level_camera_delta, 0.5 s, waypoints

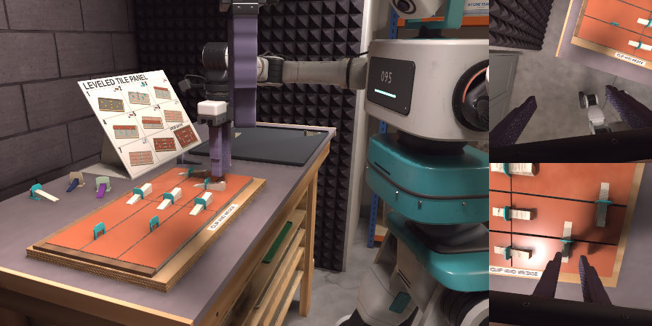R -58 298 883, -1 100 0, 39 1 92, 32. L -5 85 501, 0 100 0, -8 0 100, 128. Base. Camera 1277, 0 31 95, 100 1 0

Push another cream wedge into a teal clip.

R583492670500567500509 L500500500 B500500500
